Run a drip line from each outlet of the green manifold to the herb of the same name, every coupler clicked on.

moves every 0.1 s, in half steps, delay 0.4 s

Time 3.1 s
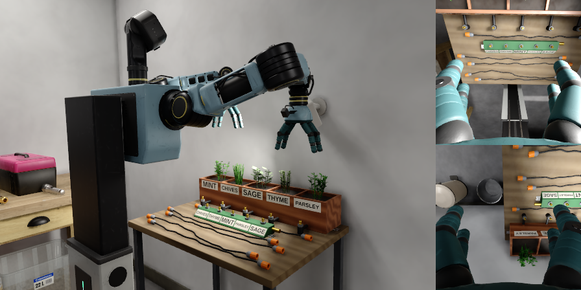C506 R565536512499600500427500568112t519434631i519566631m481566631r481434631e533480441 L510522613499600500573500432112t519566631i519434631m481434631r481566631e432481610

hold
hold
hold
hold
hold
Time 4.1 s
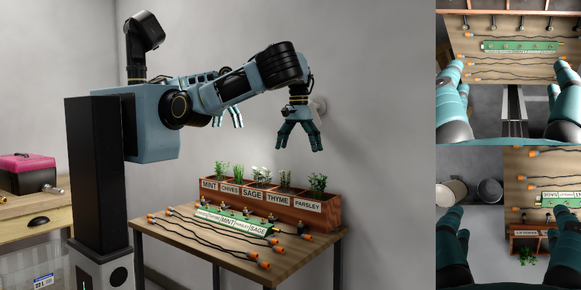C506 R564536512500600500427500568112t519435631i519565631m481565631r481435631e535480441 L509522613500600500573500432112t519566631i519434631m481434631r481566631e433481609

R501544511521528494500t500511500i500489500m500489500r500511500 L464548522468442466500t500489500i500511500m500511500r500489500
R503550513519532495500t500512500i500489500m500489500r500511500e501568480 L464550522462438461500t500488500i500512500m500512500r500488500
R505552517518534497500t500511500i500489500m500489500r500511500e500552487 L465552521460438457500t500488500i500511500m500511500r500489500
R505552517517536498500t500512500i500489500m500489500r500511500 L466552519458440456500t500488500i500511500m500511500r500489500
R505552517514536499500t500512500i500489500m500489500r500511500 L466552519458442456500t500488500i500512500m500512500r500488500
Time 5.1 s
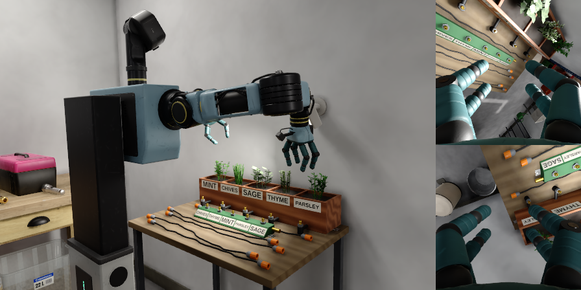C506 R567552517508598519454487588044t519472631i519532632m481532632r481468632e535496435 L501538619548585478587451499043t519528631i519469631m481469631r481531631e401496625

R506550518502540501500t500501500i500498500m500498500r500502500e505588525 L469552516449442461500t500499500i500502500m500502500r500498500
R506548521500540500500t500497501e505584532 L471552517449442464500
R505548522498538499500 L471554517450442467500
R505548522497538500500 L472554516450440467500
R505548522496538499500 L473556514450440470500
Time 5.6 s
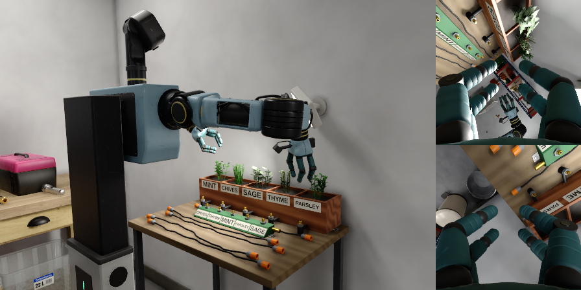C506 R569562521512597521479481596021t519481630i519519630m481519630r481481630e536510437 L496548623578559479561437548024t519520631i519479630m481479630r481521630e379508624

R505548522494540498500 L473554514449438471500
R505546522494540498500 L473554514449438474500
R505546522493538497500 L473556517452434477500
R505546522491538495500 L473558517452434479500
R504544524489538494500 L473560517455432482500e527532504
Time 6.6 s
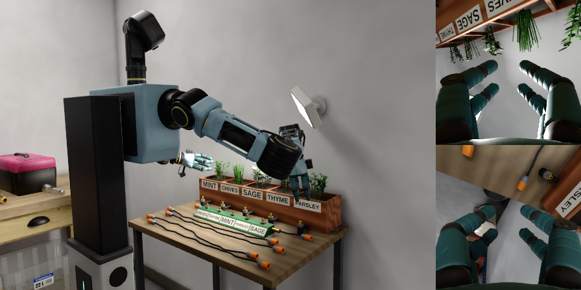C506 R573583530522597503534489593031t519476631i519523631m481523631r481477631e537537456 L486571631591524535468487594026t519521631i519479631m481479631r481521631e371518620

R502542523484534487500 L480558515467422486500
R501544524484534485500 L482558516469422488500
R501544524484532485500 L482558516472420487500e580562480
R501544524485532483500 L483558517472420487500
R501542524485530480500 L483558517473420489500
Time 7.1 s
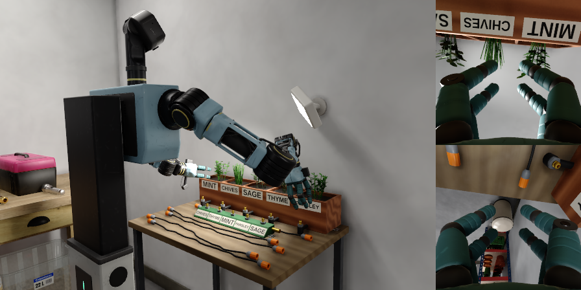C506 R574592535527595487556495583031t519476631i519523631m481523631r481477631e536544469 L481584635566529569426514566026t519521631i519479631m481479631r481521631e382529620

R501542524486530479500 L485556519473420489500
R500544523486530476500 L485556519473420489500
R498544524487530474500 L485556519472420490500
R498544524490528474500 L484556520469420490500
R498542524494528472500 L484556520465422492500e573524461
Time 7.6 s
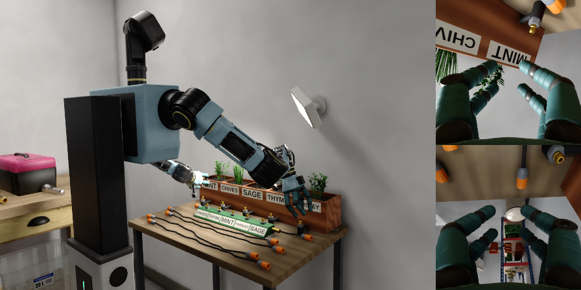C506 R575600539532590472571496570031t519476631i519523631m481523631r481477631e534547480 L477595640530540587406528520026t519521631i519479631m481479631r481521631e394539616

R498540522496524473500 L485552519465430492500e568512467
R496534517499522476500 L486546514465440495500
R497526513501518480500 L488536511470454496500
R497518507503512484500 L489526507474466497500
R497510503 L493514505484480497500
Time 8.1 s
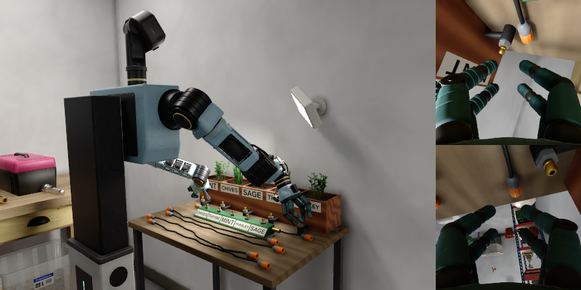C506 R575609544540582458583488555031t519476631i519523631m481523631r481477631e529549494 L473607644486557581413532462026t519521631i519479631m481479631r481521631e408548608

R497504500501504496500 L496506502491490498500
R498500499
hold
hold
hold
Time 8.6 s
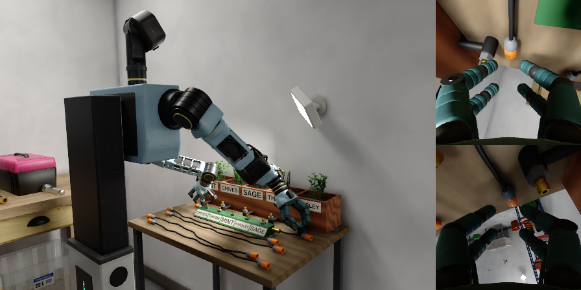C506 R575613546544577454586478546031t519476631i519523631m481523631r481477631e525550502 L471614646467570563428524435026t519521631i519479631m481479631r481521631e417548604

hold
hold
R497498497 L497496497
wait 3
R508510491 L496510505t500502500i500498500m500498500r500502500
R517522483501502498500 L494524511
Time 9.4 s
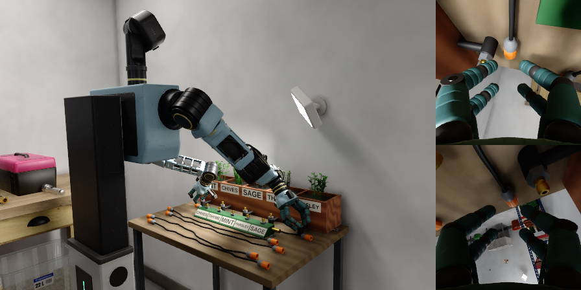C506 R575614546544577453586478545031t519476631i519523631m481523631r481477631e525550503 L471614646467571562429524434026t519521631i519479631m481479631r481521631e417548604

R519532482 L493534512r500502500
R514536486501502498500 L494538508
R508532491 L496534505
R502526494 L496528502
hold
R497508497
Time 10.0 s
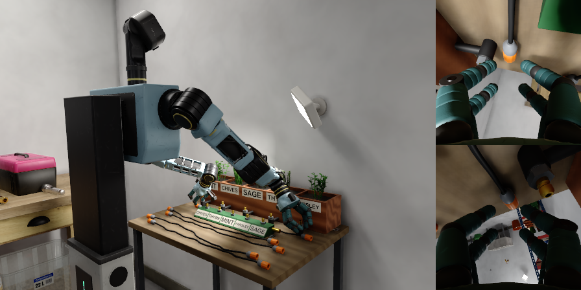C506 R578617544544577453587477544031t519476631i519523631m481523631r481477631e524550504 L470617647467571562429524434030t519523631i519477631m481477631r481523631e418549603

hold
Rt500505500i500494500m500494500r500506500 Lt500495500i500505500m500505500r500495500
R498498499
Rt500505500i500494500m500494500r500506500 L498500499t500495500i500505500m500506500r500495500
Rt500506500i500494500m500494500r500506500 Lt500495500i500506500m500506500r500494500
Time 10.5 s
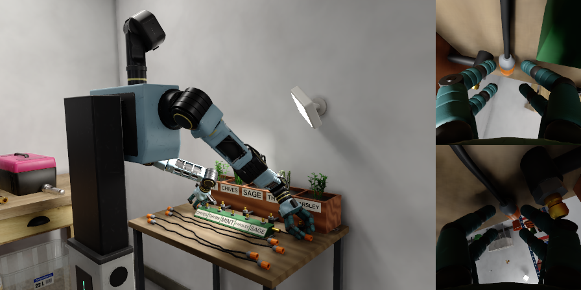C506 R579621543544576453587477544031t519476631i519523631m481523631r481477631e523549506 L470622648467571562429524434030t518523631i519477631m481477631r481523631e420550601

Rt500505500i500494500m500494500r500506500 Lt500495500i500506500m500505500r500495500
Rt500501500i500499500m500494500r500506500 Lt500495500i500500499m500505500r500495500
Rt500506498i500490496m500492497r500508497 Lt501500500m500505500r500495500
Rt500517492i500473487m500477488r500523488 Lt500494498i500512496m500509497r500491497
Rt500527485i500461474m500466476r500534476 Lt500484492i500530486m500523487r500476487
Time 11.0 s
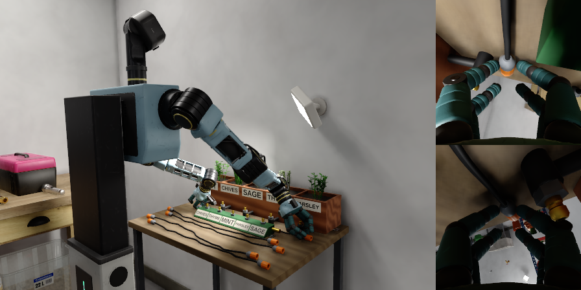C506 R579622544544576453587477544019t519482631i519517632m481517631r481483631e523550506 L470622648467571562429524434019t518517631i519482631m481483631r481518631e420550601

Rt500529483i500458470m500468475r500532475 Lt500474485i500541475m500534475r500466475
Ri500458469 Lt500471483i500542471m500532475r500468475
Rt500526486
Lt500473484i500542471
hold
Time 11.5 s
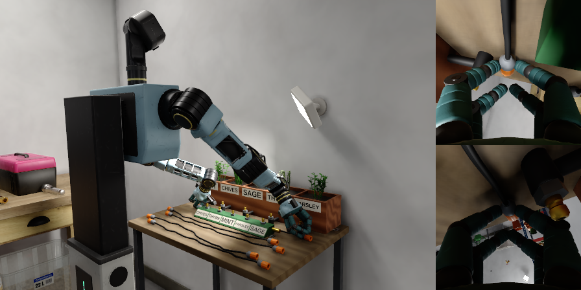C506 R579622543544576453587477544013t519486630i519515631m481505628r481495628e523550506 L470622648467571562429524434014t519514631i519484631m481494629r481506629e420550601

hold
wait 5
R498492499506502505500 L498490499495498493500
R498482496514504509500 L497480500490498487500
R499466494523506516500 L494464501483494476500
R500454490532506521500 L494450501478492467500
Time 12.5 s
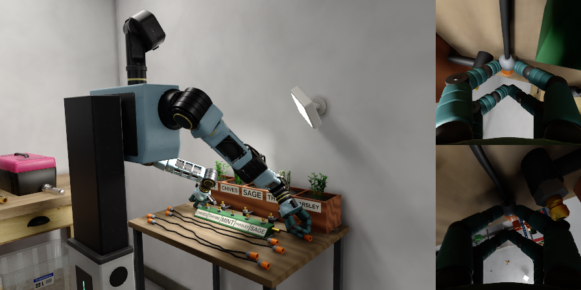C506 R579622544544576453587477544011t519487629i519515631m481505628r481495628e523550506 L470622648467571562429524434011t518512630i519485631m481495628r481505628e420550601

R499444489541508528500 L494440501470490458500
R500440487548510533500 L494436501465490451500
R497440487551512536500 L497438500462490446500
R494444488552512537500e519496425 L500442497460488444500e416480527
R490450490554512538500t500525487i500457468e511498429 L508448491459488443500
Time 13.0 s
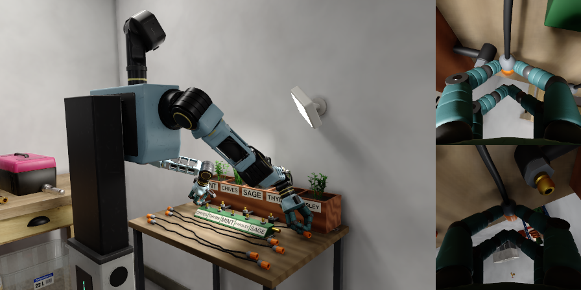C506 R578616543533587465591481538011t519487629i519515631m481505628r481495628e527551494 L470616648477583552436527428011t518513630i519485631m481495628r481505628e409549607

R485456493555512540500e503500436 L515454484459488443500
R477464497555514540500e494506444 L529460474459488443500
R468470502557514541500 L542468464459488443500
R454478509556514543500 L560474448457488442500
R445482517556516543500 L576482435457488442500
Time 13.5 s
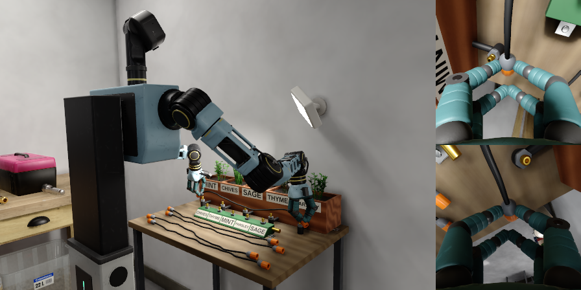C506 R577607542510599493596492526011t519487629i519515631m481505628r481495628e531551481 L471606646505595529450528418011t518513630i519485631m481495628r481505628e395546611

R434488524553516540500 L593490421460490444500
R428494532549516535500 L605496412463490450500
R423498538544514531500 L612502406467492458500
R422502542540512527500 L615506405471492463500
R423504548534512525500 L616510404474494469500
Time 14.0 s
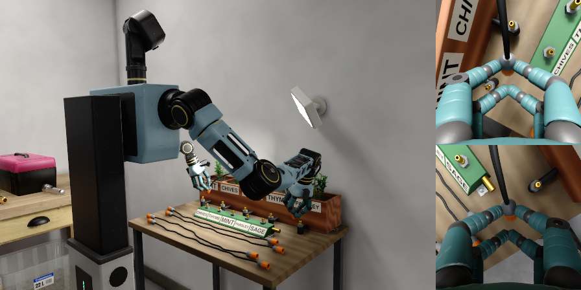C506 R567601545481592535598514517011t519487629i519514631m481505628r481495628e526555469 L484600635544590502468518407011t518513630i519485631m481495628r481505628e388549608

R424506552529512521500 L617514407477494471500
R430508554526512519500 L610518412480496476500
R437508552524510515500 L599520423484496482500
R452508543520508511500 L578518442487498487500
R467506535512506507500 L556516460492498491500
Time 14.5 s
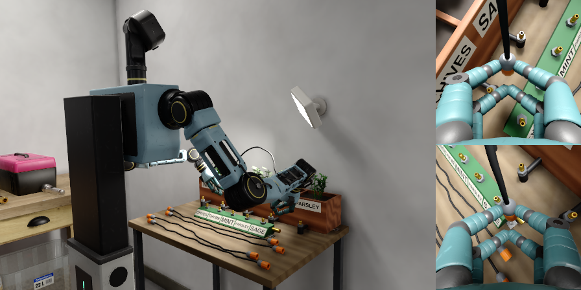C506 R553601553470576558595527514011t519487629i519514631m481505628r481495628e517561467 L505601619564576489475507403011t518513630i519485631m481495628r481505628e396555602

R480502522507504503500 L533512475
hold
hold
hold
Ri501457467
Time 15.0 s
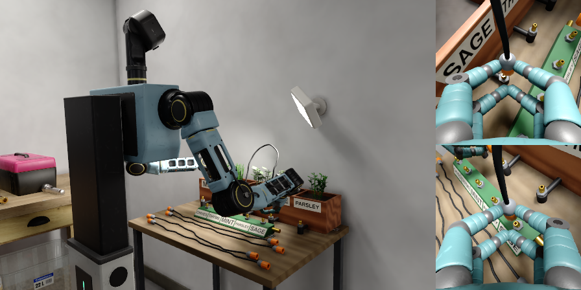C506 R543603563468565569593534512011t519487629i519514631m481505628r481495628e508566469 L523604607571568483478500403011t518513630i519485631m481495628r481505628e409559594

hold
hold
hold
hold
hold
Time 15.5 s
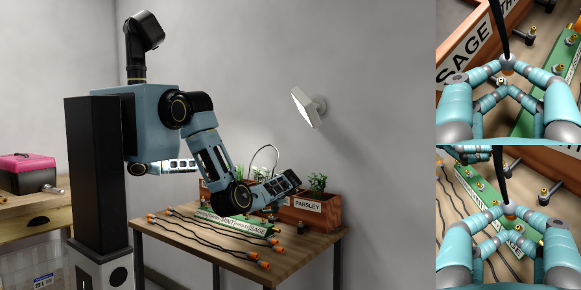C506 R542603564468564570593534512011t519487629i519514631m481505628r481495628e507566469 L524605606572567483478500402011t518513630i519485631m481495628r481505628e411559593

R497500497 L497498500
R496504492502500491500 L493502505
R497508485505500481500 L490508512501500498500
R496512479507500472500 L488514518503500497500
R498516477508500471500 L488518518
R497520482506500477500 L489522514504500498500
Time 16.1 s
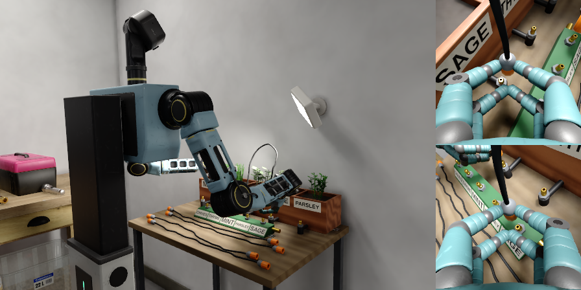C506 R542603564468564570593534512011t519487629i519514631m481505628r481495628e507566469 L524605606572567483478500403011t518513630i519485631m481495628r481505628e411559593

R497522487504500485500 L492524509
R498522493502500491500 L496524505
R498522496t499525488i501457466 L499522502
R497522497 L497522500
R498522499 L496520499
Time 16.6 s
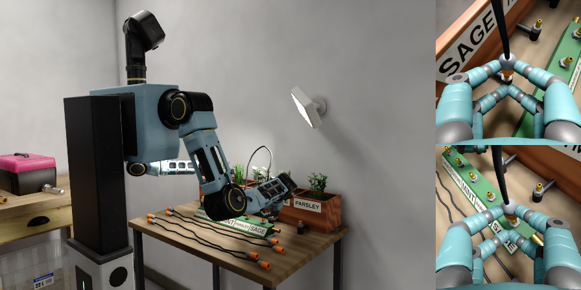C506 R542606560479565573598518513011t519487629i519514631m481505628r481495628e503567464 L522608609573567484478501403011t518513630i519485631m481495628r481505628e410560593

L496514499
R498508499
L498504499
hold
hold
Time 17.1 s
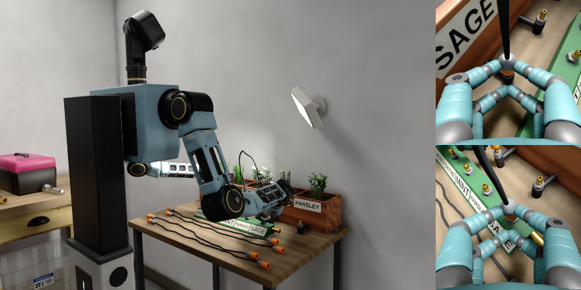C506 R542611560480565574598515513011t518486630i519514631m481505628r481495628e501567463 L522613609573567485478502403011t518512630i519485631m481495628r481505628e411560592

hold
hold
R497510500 L500510500
R497518500 L500518500t500474485i501542470
R499524502 L500524500
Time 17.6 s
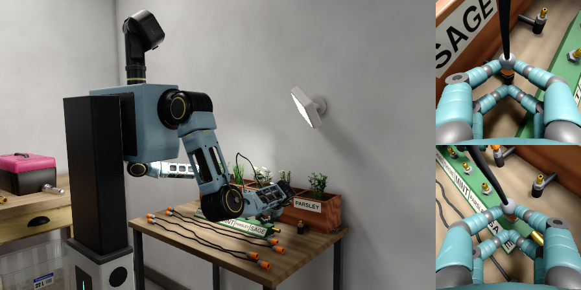C506 R542611560480565574598515513011t518486630i519514631m481505628r481495628e501567463 L522613609573566485478502403011t519512630i519485631m481495628r481505628e411560592

R499524502 L500524500
R499526502 L498524499
R499526502 L500526500
hold
Rt500528484i500461472
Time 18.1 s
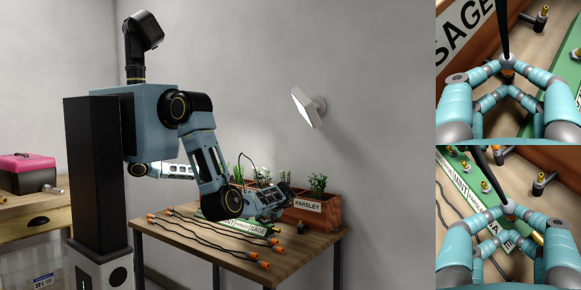C506 R542613560481564574598515513011t518486630i519513630m481505628r481495628e501568464 L522615609573566485478502403011t519512630i519485631m481495628r481505628e412560592

hold
hold
hold
hold
hold
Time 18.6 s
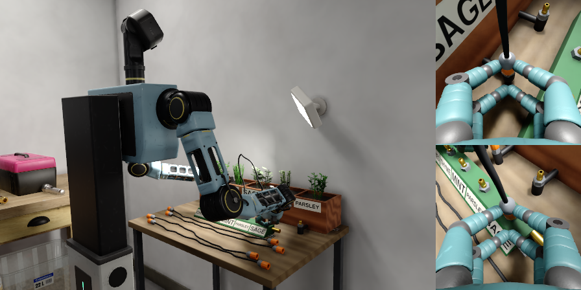C506 R542614560481564575598514513010t519486630i519513630m481505628r481495628e501568465 L522616609574565485478503403011t519512630i519485631m481495628r481505628e413560591

hold
hold
hold
hold
R497510500 L497510500
